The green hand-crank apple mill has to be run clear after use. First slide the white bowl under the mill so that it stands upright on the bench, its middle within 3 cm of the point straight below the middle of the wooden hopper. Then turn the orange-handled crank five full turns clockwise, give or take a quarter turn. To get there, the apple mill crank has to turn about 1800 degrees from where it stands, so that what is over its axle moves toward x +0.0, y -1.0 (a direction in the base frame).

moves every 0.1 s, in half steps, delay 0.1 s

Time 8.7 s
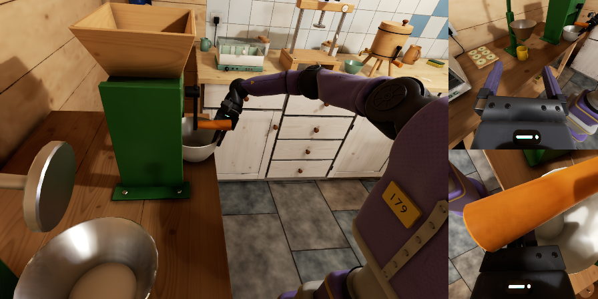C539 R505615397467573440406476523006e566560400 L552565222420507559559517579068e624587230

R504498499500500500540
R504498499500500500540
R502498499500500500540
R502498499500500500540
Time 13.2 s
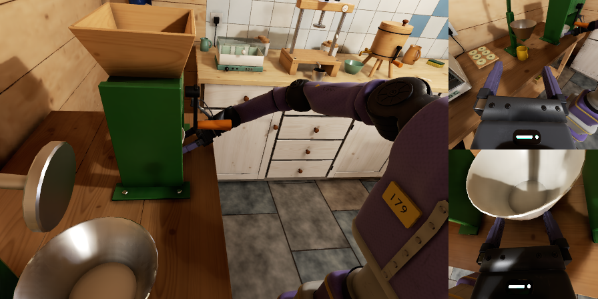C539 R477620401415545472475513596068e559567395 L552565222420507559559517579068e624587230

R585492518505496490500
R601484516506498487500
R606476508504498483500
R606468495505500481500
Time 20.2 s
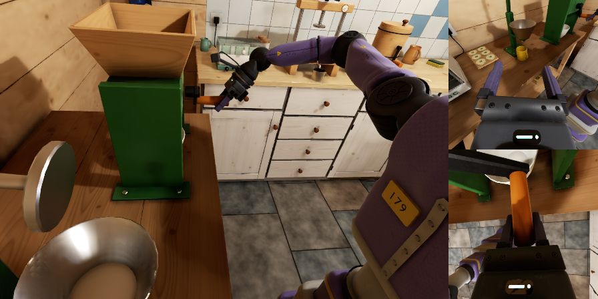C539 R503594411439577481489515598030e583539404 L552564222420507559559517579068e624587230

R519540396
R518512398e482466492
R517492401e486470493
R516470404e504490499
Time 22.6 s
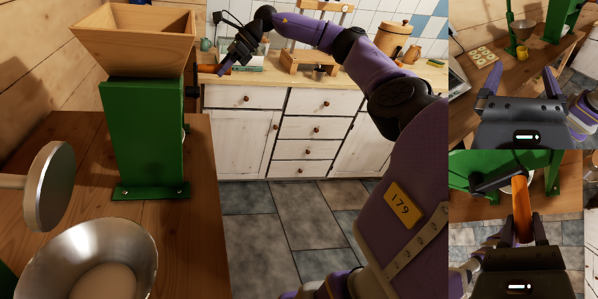C539 R502570419438577481489515598030e581537404 L552564222420507559559517579068e624587230

R509606458
R513596435
R515582417
R516564405
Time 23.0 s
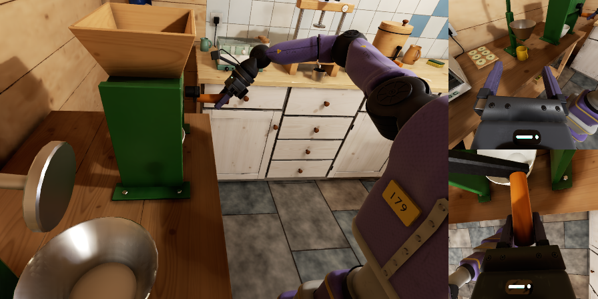C539 R503592412439577482489514598031e583538404 L552564222420507559559517579068e624587230

R519544396502500499500
R518522398502502499500
R518496403500500500500e483460490
R517482407e499484496
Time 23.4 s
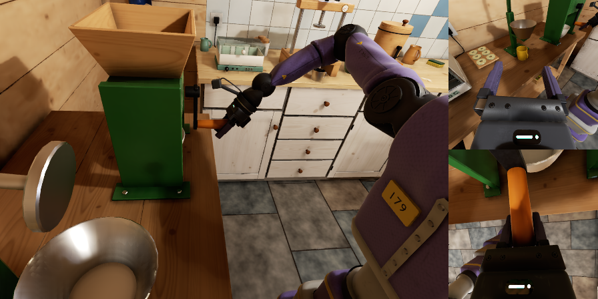C539 R505603393439577483489514598030e580533403 L552565222420507559559517579068e624587230

R515454412
R514428415
R511408429
R509398451
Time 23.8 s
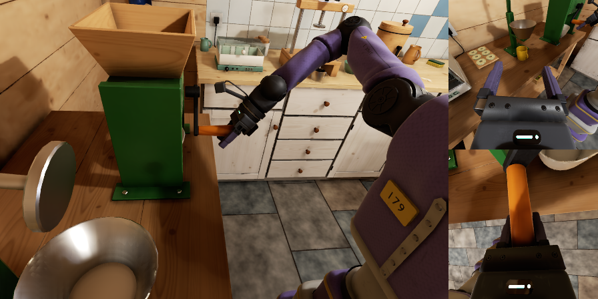C539 R507594374439577482489515598030e582530402 L552564222420507559559517579068e624587230

R506392476
R502390499
R499390524
R496396545
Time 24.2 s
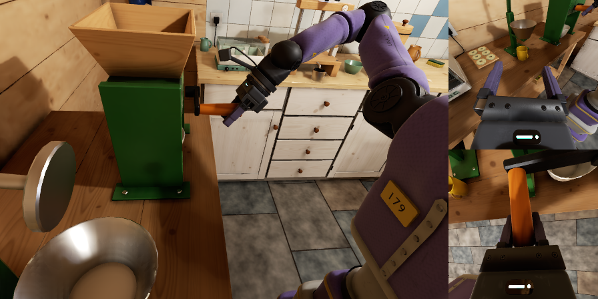C539 R508572370439577482489514598030e588521399 L552565222420507559559517579068e624587230

R493404565
R491418581
R489440597 L501498504
R489460608501500502500
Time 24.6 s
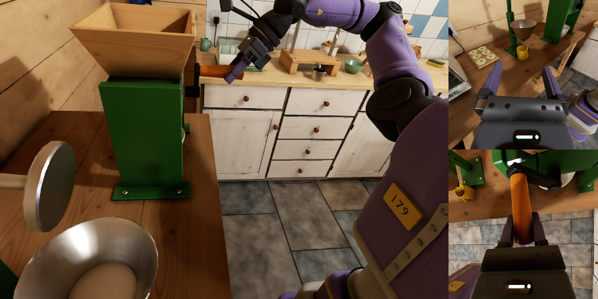C539 R507552382439577482489514598029e591522399 L552565221420507559559517579068e624587230

R489488608
R491510596
R494514562
R498510529
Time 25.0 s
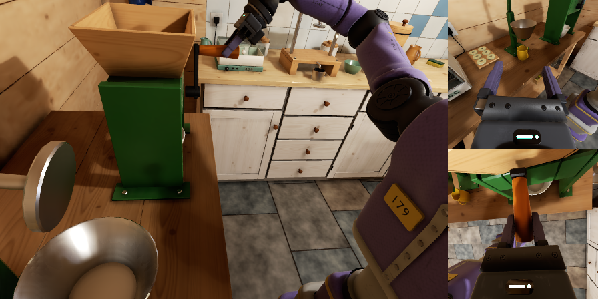C539 R504547402439577480488516598029e586527401 L552565221420507559559517579068e624587230

hold
R501506508
R501508513
R498528537
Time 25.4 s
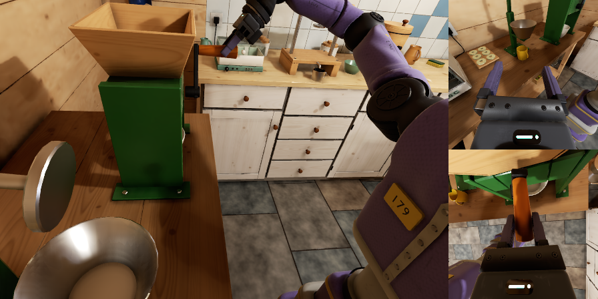C539 R504548404439577481488516598029e585528402 L552565221420507559559517579068e624587230

R494552567
R494578571
R496596560
R498604533
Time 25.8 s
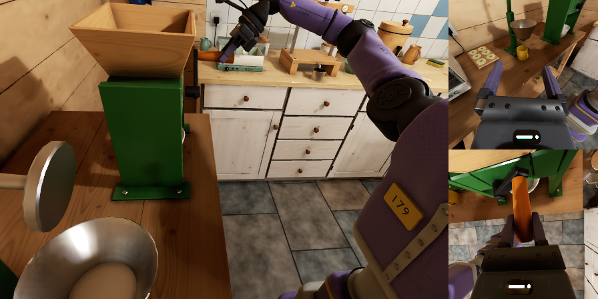C539 R503558415439577481489515598028e582533403 L552565222420507559559517579068e624587230

R500612511
R504614483
R508606460
R512598437 L501500497
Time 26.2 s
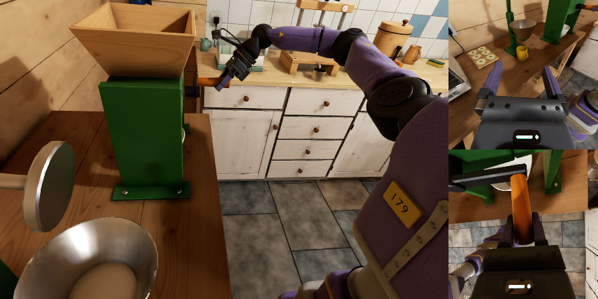C539 R502581419438576482489515598030e582538404 L552564222420507559559517579068e624587230

R513588419
R515568406
R519550400 L501500497
R517526407502502499500
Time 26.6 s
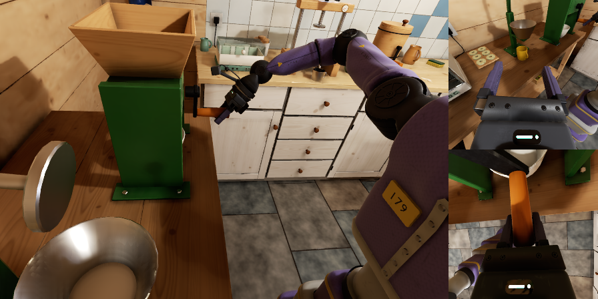C539 R504599404439577482489514598031e582537404 L552564222420507559559517579068e624587230

R515506417e476458488
R515494417500498500500e484472491
R517470412e503488497
R514444411
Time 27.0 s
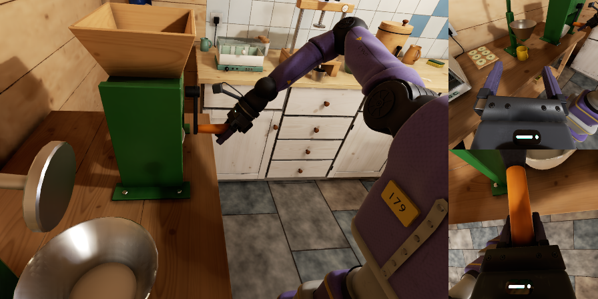C539 R506602386439577481489515598031e578530402 L551564223420507559559517579068e624587230

R512416420
R510402438 L505500496
R508396465
R504390488
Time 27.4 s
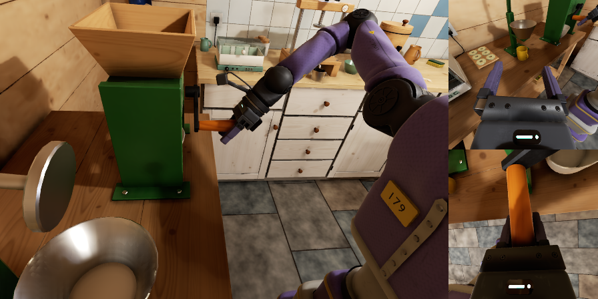C539 R508587370439577481489515598032e583525401 L552564222420507559559517579068e624587230

R501388513
R499390535
R494398556
R494410571
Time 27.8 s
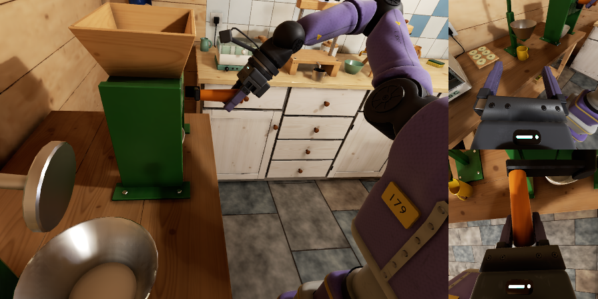C539 R508564372439577482489515598031e590519398 L552565222420507559559517579068e624587230

R491428587 L503498501
R489448599
R488474610
R488502617
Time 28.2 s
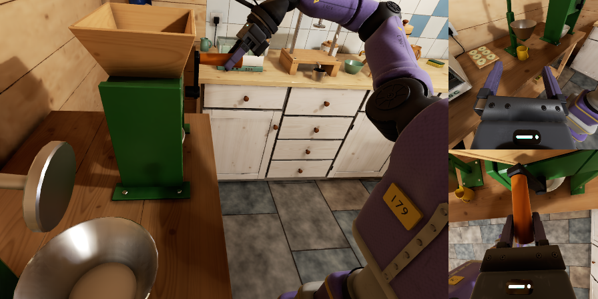C539 R506548389439577481488515598030e590523399 L552565221420507559559517579068e624587230

R488538610
R488566601
R492588583
R495602558
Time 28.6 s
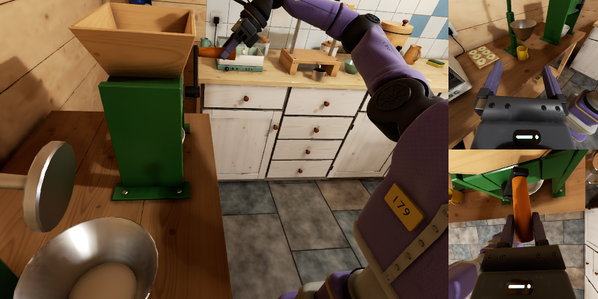C539 R503554412439577481488516598030e583531402 L552565221420507559559517579068e624587230

R498608529 L502500499
R501614504
R506612478
R508604456
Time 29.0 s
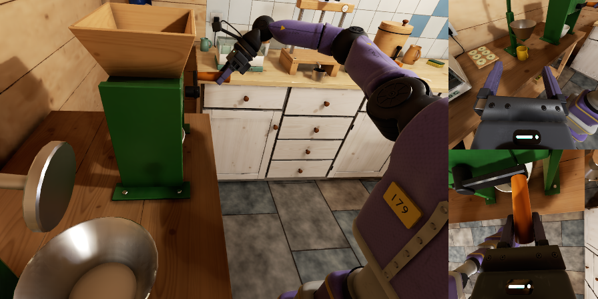C539 R502576419439577481489515598029e582537404 L552565222420507559559517579068e624587230

R512596433502500499500 L501500497
R513584418
R515566408
R517548401
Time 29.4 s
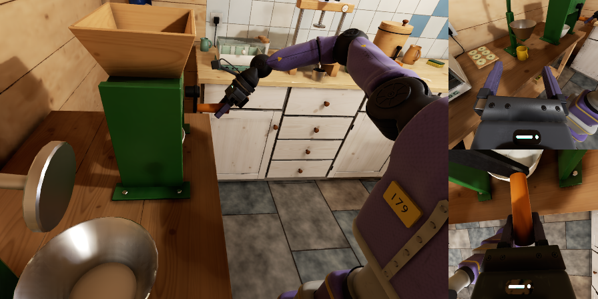C539 R504597407438577482489514598030e582537404 L552564222420507559559517579068e624587230

R516524410
R513504424e473458487
R512494433e480468488
R513486430e499494498
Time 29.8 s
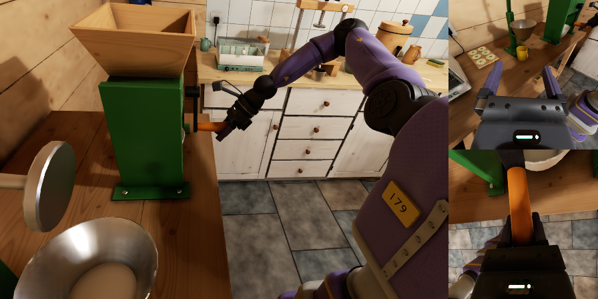C539 R506602390439577483489514598030e578531402 L551564222420507559559517579068e624587230

R514462426e516502502
R512436420
R511410429 L507500495
R508400450
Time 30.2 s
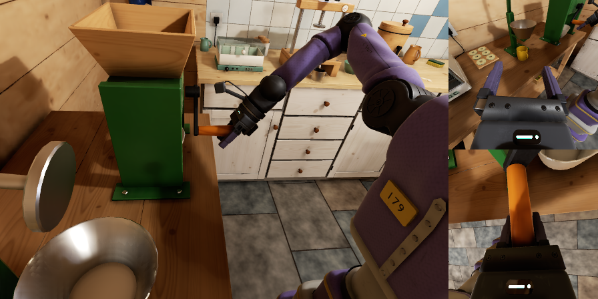C539 R507595375439577482489515598030e581528401 L552564222420507559559517579068e624587230

R505392474
R503388497
R500390522
R495396543
